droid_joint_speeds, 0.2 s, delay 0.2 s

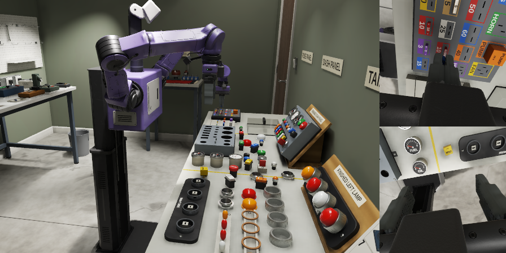R joints 168 51 32 103 -9 -117 70, 430 -310 304, 0 0 -100, 0 -100 0, 94. L joints 152 22 -34 96 15 -58 66, 423 544 91, 0 -1 -100, 100 0 0, 4. Torso joints 710. Base. Camera 535 -1384 520, -16 94 -29, 99 17 1

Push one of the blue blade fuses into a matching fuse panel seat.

[0.01, 0.02, -0.01, 0.01, 0.00, -0.01, 0.00, 0.00, -0.35, 0.38, 0.08, -0.65, 0.06, -0.23, -0.11, 1.00, 0.000, 0.000, 0.000, 0.00]
